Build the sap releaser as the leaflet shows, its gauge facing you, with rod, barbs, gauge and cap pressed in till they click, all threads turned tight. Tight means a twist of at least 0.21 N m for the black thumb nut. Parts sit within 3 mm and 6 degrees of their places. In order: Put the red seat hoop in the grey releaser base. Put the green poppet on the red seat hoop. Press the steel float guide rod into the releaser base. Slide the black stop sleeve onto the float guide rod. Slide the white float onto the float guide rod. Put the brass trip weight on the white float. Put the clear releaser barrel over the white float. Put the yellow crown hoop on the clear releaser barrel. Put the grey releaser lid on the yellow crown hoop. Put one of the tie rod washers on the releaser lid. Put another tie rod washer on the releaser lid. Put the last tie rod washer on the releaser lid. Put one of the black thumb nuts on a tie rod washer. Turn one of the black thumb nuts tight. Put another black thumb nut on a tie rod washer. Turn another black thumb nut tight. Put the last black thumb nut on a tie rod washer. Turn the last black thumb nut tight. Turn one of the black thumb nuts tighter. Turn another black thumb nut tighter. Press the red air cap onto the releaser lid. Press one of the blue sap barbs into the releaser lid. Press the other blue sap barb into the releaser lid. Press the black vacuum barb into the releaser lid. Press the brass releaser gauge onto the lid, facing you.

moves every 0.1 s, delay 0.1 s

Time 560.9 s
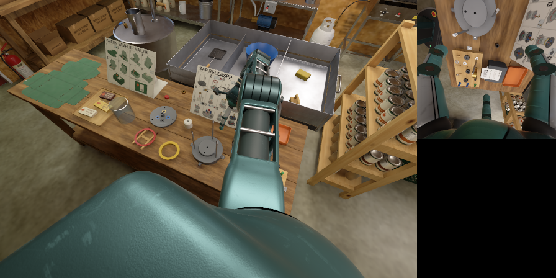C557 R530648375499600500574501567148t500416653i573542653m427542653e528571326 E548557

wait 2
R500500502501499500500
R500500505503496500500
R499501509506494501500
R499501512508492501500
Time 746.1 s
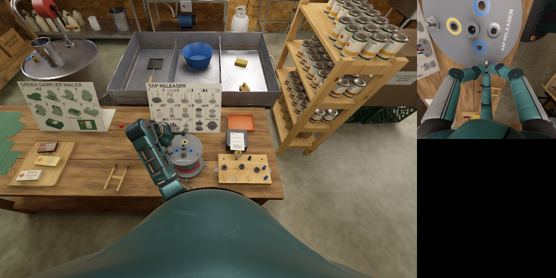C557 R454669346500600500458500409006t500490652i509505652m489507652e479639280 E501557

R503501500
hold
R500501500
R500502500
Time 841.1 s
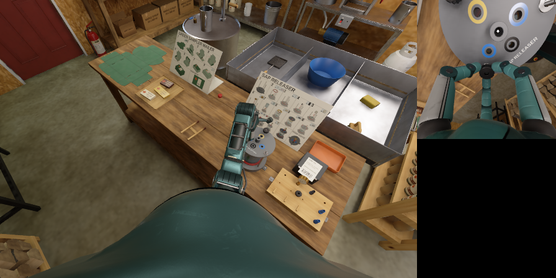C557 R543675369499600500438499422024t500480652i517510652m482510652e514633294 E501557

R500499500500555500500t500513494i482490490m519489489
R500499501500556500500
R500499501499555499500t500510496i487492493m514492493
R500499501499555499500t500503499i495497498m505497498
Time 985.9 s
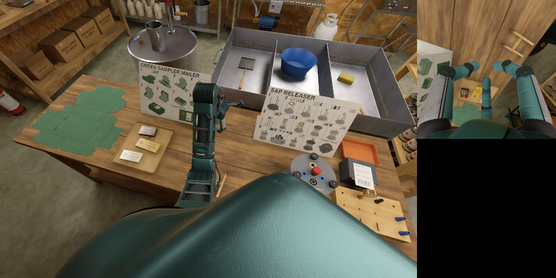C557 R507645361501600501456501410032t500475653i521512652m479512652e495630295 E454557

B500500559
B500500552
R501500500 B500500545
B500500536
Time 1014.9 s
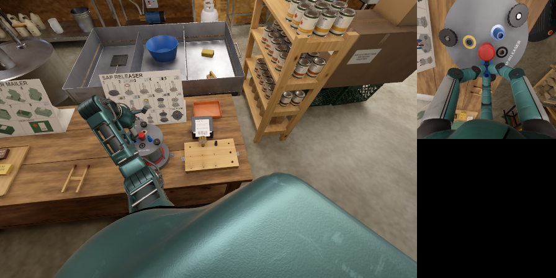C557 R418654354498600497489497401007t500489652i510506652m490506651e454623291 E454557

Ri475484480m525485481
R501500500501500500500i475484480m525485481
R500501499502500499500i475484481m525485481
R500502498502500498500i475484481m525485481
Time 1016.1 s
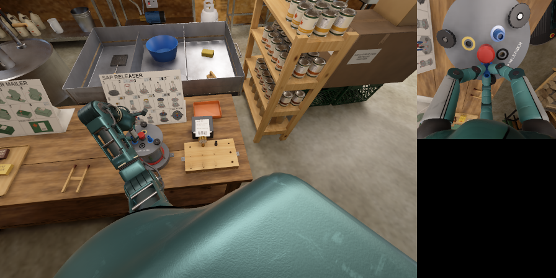C557 R418656354500600500489500401007t500489652i510506652m490506651e454625289 E454557

Ri475483481m524485481
Ri475483481m524485481
Ri475483480m524485481
Ri475483480m524485481
R500501500i475483481m524485481
R500502500i475483481m524485481
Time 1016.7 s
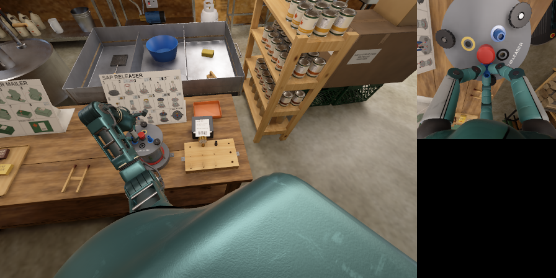C557 R418657354500600500489500401007t500489652i510506652m490506651e454625289 E454557

R500504500i475483481m524485481
R500505500i475483480m524485481
R501505500i475483480m524485481
R501505500i475483481m524485481
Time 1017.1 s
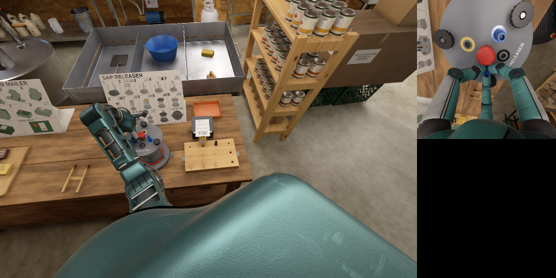C557 R418658354500600500489500401007t500489652i510506652m490506651e455625288 E454557

R501507500t500524485i472481477m528483478
R500508500t500526483i469480473m530481474
R500510500t500529480i467478469m533480470
R500512500i467478469m533480470
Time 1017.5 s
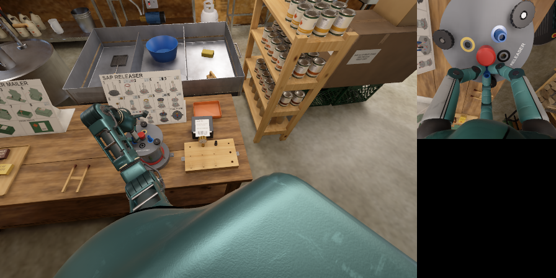C557 R418659355499600501489501401006t500489651i510506652m490506651e454625289 E454557

R501514500i467478470m533480470
Ri465480469
R500513500
R501507500
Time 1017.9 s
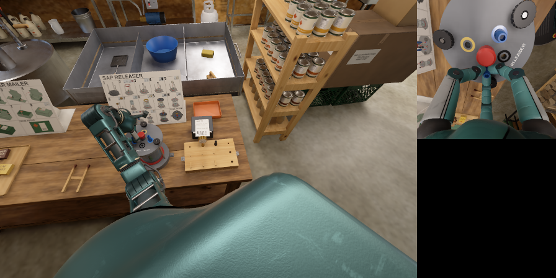C557 R418659355499600502489502401006t500490651i510506651m490506651e454626289 E454557

R501502500
R501497500
R501493500
R501493500t500526482i468481472m532482473
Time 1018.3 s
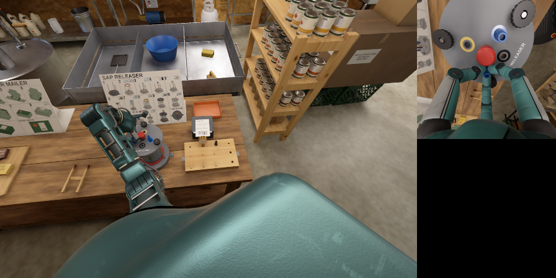C557 R418659354500600500489500401006t500490651i510506651m490506651e455625288 E454557

R501493500t500527482i467481471m532481472
Rt500528480i465480468m534480469
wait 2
R501496500
R501499500t500522486i472484478m527484479
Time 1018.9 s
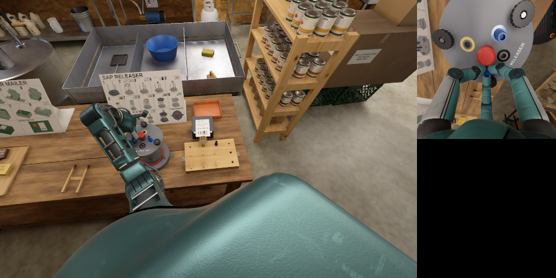C557 R419658354500600500489500401006t500490651i510506652m490506651e455625288 E454557

Rt500508496i489494494m510494494
R501499500t500499500i501500500m499500500
Rt500499500
Rt500499499i501501499m499500499
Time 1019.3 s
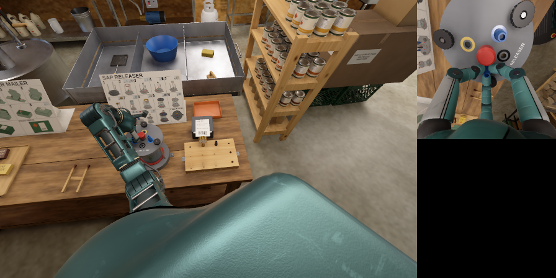C557 R418658354500600501489501401010t500488652i512507652m488507652e455625288 E454557

Rt500498499i501501499m499501499
Rt500494500i504503500m496502500
Rt500493501i505503500m494503500
hold
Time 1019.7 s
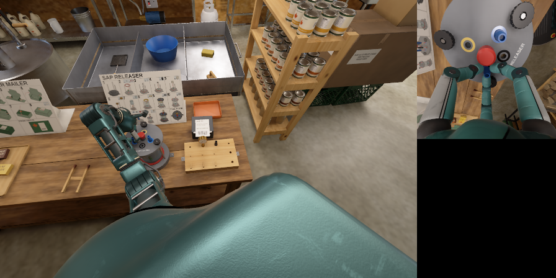C557 R418658354500600501489501401018t500483651i515509652m485509652e455625288 E454557

Rt500497501i503501501m498501501
hold
Rm498501501
Rm498501501
hold
Rm497502501
R500499499
R500491499
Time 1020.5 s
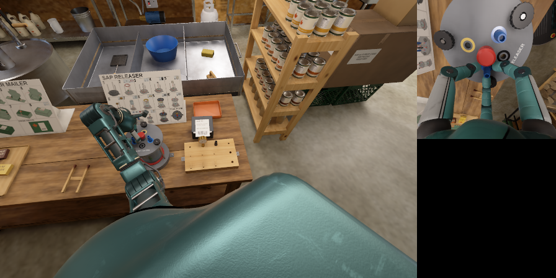C557 R418658354500600500489500401025t500479653i519511653m483510652e454625288 E454557

R500481500
R502475501500501500500
R508476501499504500500t500503500i497498500m503498500
R519480504500509500500t500504499i495497498m505497498
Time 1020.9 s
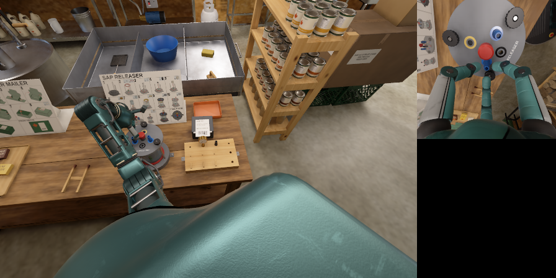C557 R419650354500600500488500401027t500479653i518511653m480511653e454623290 E454557

R531486507500514500500t500513494i483490491m517490491
R542496508499519500500t500503499i496498499m504498499
R549503509499523500500t500507496i491495495m509495495
R552512510500525500500t500494503i508505504m493504504
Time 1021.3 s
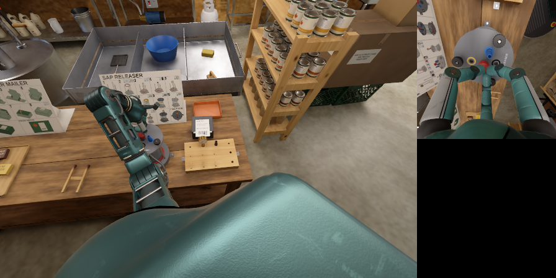C557 R434646357499600500465500406005t500487650i508505649m490505649e457623293 E454557

R552518511500525499500
R553522510500525499500
R553522510500525499500
R553522510500525499500
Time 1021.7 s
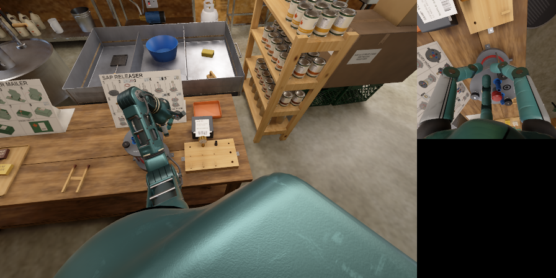C557 R457654361499600500433500426018t500483652i515509652m485509652e467626295 E454557

R553521511500525500500
R553522511500525500500
R553522510500525499500
R552521510500524499500
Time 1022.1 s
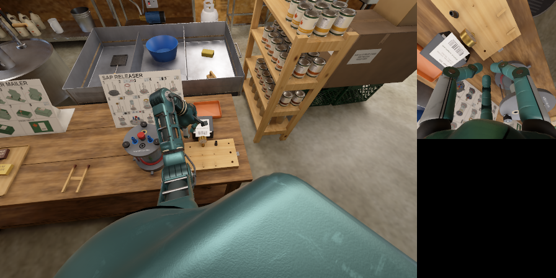C557 R480663366499600500410499456019t500482652i515509652m485509652e477627297 E454557

R551520510500524499500
R547519509500522499500
R542517509500520499500
R534516507500516500500
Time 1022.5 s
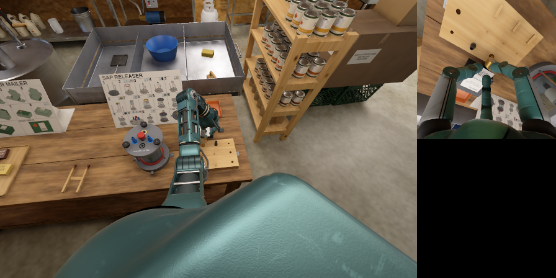C557 R501672370500600499401500489019t500482652i515509652m485509652e486624302 E454557

R525516505501512500500
R514515502501507499500
R505513500
R500507500
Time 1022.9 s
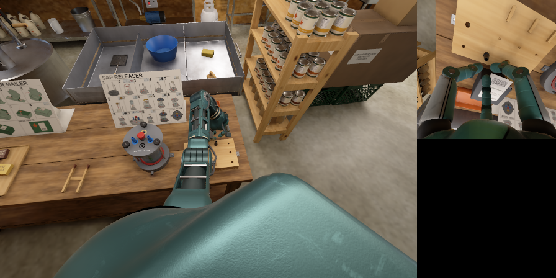C557 R510679372500600499400500505019t500482652i515509652m485509652e491619307 E454557

R499502500
hold
hold
R500502500
R500508500e500507500
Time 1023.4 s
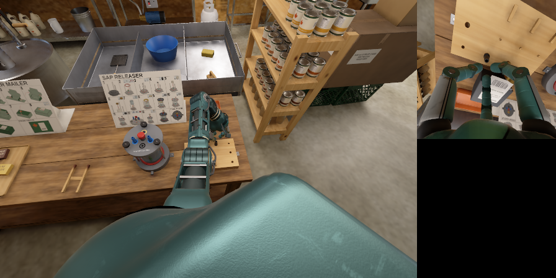C557 R510680372500600500400500505019t500482652i515509652m485509652e491619307 E454557

R500513500e500514500
R500513500e500515500
R500507500e500508500
Re500502500
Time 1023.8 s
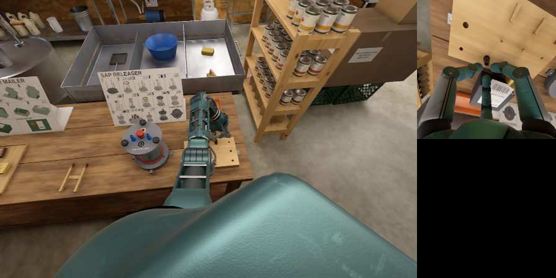C557 R510681372500600500400500505019t500482652i515509652m485509652e492619307 E454557

hold
hold
R500507499
R500514499
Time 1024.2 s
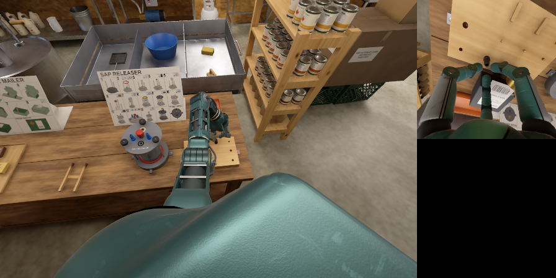C557 R510680372500600500400500505019t500482652i515509652m485509652e491619307 E454557

R500517499
R500515500
R500513500
R500510500
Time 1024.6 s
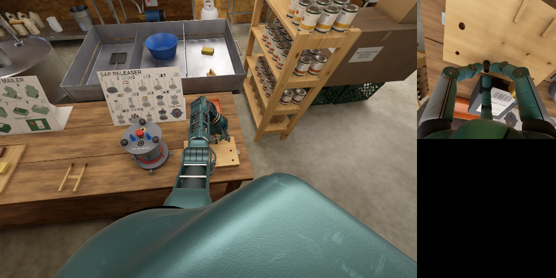C557 R510687371500600499400500505019t500482652i515509652m485509652e492619307 E454557

hold
R500502500
hold
R500500499t500502500i498499500m502499500
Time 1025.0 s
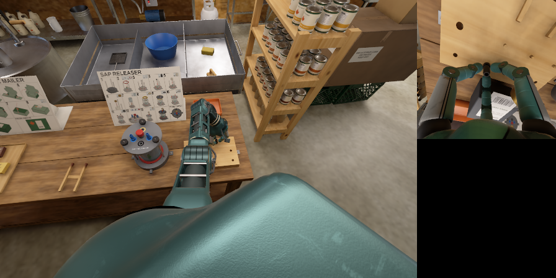C557 R510690371500600500400500505019t500482652i515509652m485509652e492618308 E454557

Rt500505500i497498500m503498500
Ri496498500m504498500
Rt500505500i496498500m504498500
Rt500505500i496498500m504498500
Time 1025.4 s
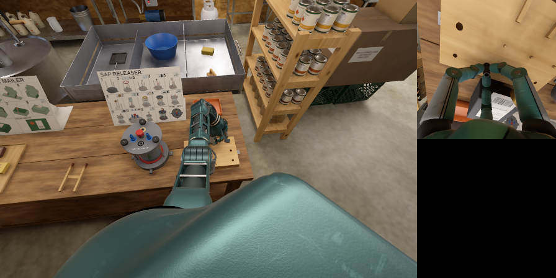C557 R510690371500600500400500505012t500486652i513507652m487508652e492619308 E454557

Rt500505498i494496497m507496497
Rt500516490i480488486m521488486
Rt500526481i468482472m532481472
Rt500528480i466480469m535480468
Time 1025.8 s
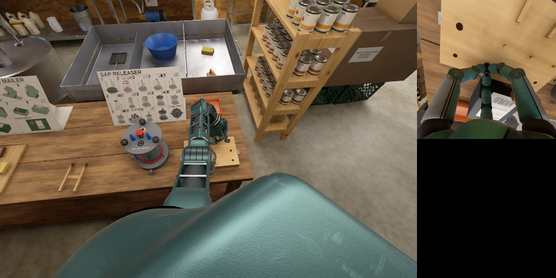C557 R510690371500600500400500505008t500489652i511506652m489506652e492619308 E454557

hold
hold
R500497500
R500491500e500492500
R500483500e500483500
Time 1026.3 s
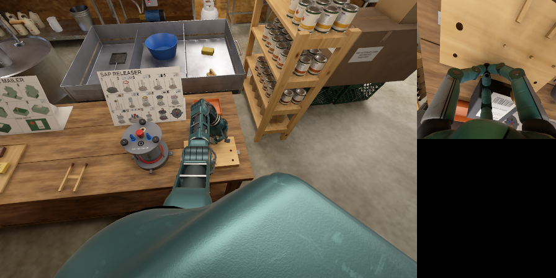C557 R510689371500600500400500505006t500490651i510506651m489506651e492619307 E454557

R500477500e500479499
R500474499e500481498
R500476499e500481499
R500481500e500479500
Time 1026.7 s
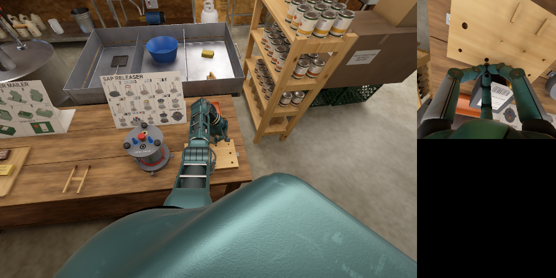C557 R510688371500600500400500505006t500490651i510506651m489506651e492619307 E454557

R500489501e500479502
Re500488501
hold
hold
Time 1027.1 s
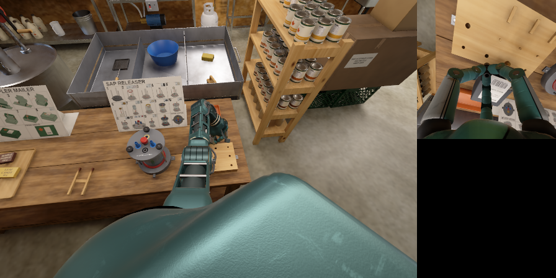C557 R510690371500600500400500505006t500490651i510506651m489506651e492618308 E454557

hold
hold
R499489499
R499479499
